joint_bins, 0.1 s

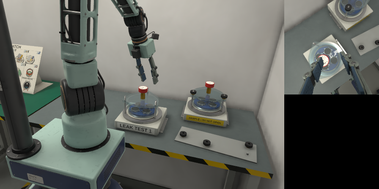R joints -44 -3 -50 127 -16 39 24, 435 -92 1093, 28 -17 -94, -35 -93 6, 54. Torso joints 394. Base. Camera -475 -323 1437, 87 25 -41, 29 -96 3

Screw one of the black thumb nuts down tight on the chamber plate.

135 135 119 126 145 128 87 101 128 128 128 128
